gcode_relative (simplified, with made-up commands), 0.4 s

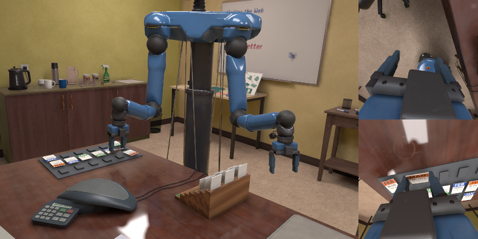R 414 -294 89, -1 -9 -100, 84 -54 4, 53. L 384 490 88, 7 7 -99, 38 -93 -4, 94. Base. Camera 1621 357 598, -93 -26 -25, -28 96 3

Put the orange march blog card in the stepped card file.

T1 G91 G1 X17.0 Y112.0 Z15.2 A9.0 B-6.7 C0.4 S48.3
